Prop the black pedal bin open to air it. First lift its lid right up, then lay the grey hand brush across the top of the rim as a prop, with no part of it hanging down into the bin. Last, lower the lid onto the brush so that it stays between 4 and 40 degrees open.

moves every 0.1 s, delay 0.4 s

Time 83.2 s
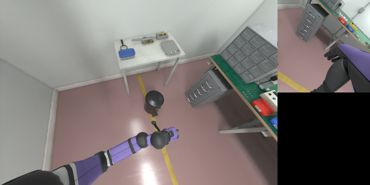C565 R549677258500600500596501527093t515490622i521603619m504605623r487605619l472601598e450648220

hold
Rm500499500
Ri498500500m500485501r500493502l500498501
Ri496500500m500461494r500464501l501481507
Ri495500500m501443477r501442485l504457503
Rm502451466r503441464l509441481
Rm502472472r504464462l509454467
Rm501490485r503486474l506477471
Rm501497494r501496489l503494489
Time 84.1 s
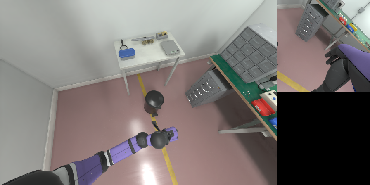C565 R549677258500600500596501527085t515490622i518603619m504576621r487581622l472589604e450648220

Rr500499495l501499498
R500501500m500500499l501499498
R500505500e500505500
R500510500l501500498e500511500
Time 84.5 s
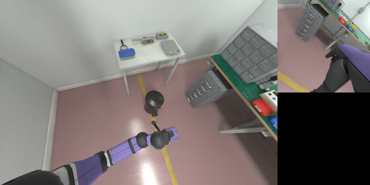C565 R549677257500600500596501527065t515490622i516603619m506537589r491532582l481534574e450648220

R500515500r500500499e500516500
R500519500l501500499e500519500
R500524500e499521499
R500527500e497522499
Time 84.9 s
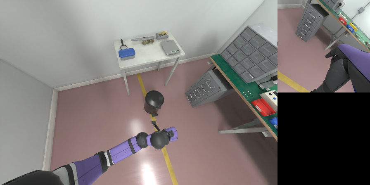C565 R549677258499600500596501527065t515490622i516603619m506536587r491532579l481532572e450648220

R500525499e498522499
R500524500e499522499
R500521500e500522500
R500522500e500522500
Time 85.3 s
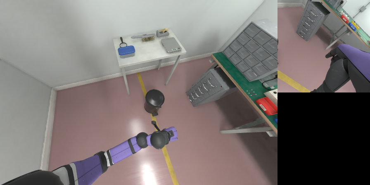C565 R549678258499600499596501527065t515490622i516603619m506536587r491532579l481532571e449648220

R500521500e500522500
R500522500e500522500
R500522501e500522500
R500521500e501522500
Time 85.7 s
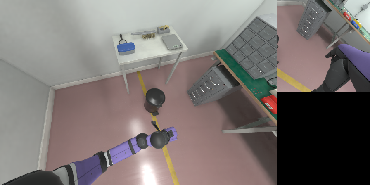C565 R549679257499600500596501527065t515490622i516603619m506536587r491532579l481532571e449648220

R500521500e500522500
R500522500e500522500
R500523500e500522500
R500522500e500522500
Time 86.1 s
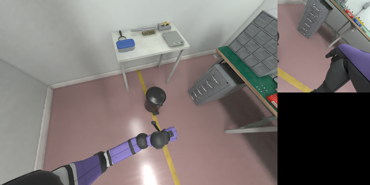C565 R549679258499600500596501527065t515490622i516603619m506536587r491532579l481532571e449648220

R500521500e500522500
R500521500e500522500
R500521500e500522500
R500521500e500522500
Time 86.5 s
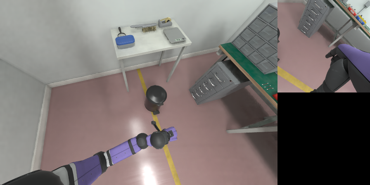C565 R549679258499600500596501527065t515490622i516603619m506536587r491532579l481532571e449648220

R500521500e500522500
R500522500e500522500
R500521500e501522500
R500518500e502522501
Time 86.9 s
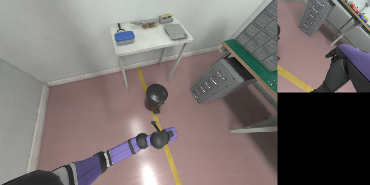C565 R549679258500600500596501527065t515490622i516603619m506536587r491532579l481532571e449648220

R500513500e503519501
R500508500e502511501
hold
hold
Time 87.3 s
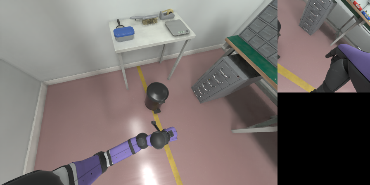C565 R549678258500600500596501527065t515490622i516603619m506536587r491532579l481532571e450648220

hold
B500503500
B500511500
B500521500
B500532500
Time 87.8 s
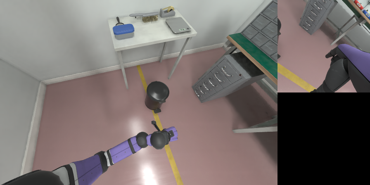C565 R549677258500600500596501527065t515490622i516603619m506536587r491532579l481532571e450648220

B501541500
B501549499
B500556499
B500562500
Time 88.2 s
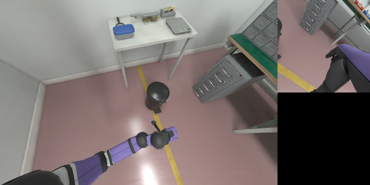C565 R549677257499600499596501527065t515490622i516603619m506536587r491532579l481532571e449648222

B500567500
R501500501 B501570500
B501571499
B500571499
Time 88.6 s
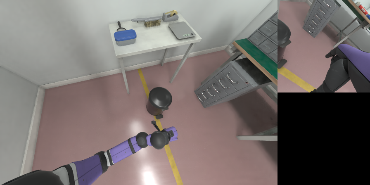C565 R549677257499600500596501527065t515490622i516603619m506536587r491532579l481532571e449648224

B500569499
B501566500
B500561500
B500555500
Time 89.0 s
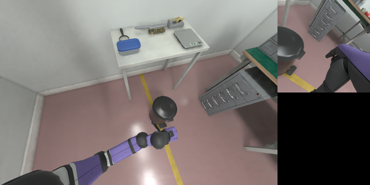C565 R550677258500600500596501527065t515490622i516603619m506536587r491532579l481532571e449648224

B500548499
B500540500
B500530500
B500520500
